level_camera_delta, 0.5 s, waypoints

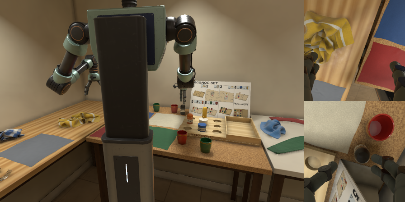R 239 390 1338, 0 100 -1, 0 1 100, 62, tips 0 -40 146, 12 39 147, -12 39 147. L -409 287 1238, 1 100 0, 99 -1 -11, 126, tips 0 75 145, 12 -74 147, -12 -74 147. Base. Camera 510, -1 28 96, 100 2 0

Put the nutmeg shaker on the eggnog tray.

R502517517500500500501t500500500m500501500 L499500500 B500500500
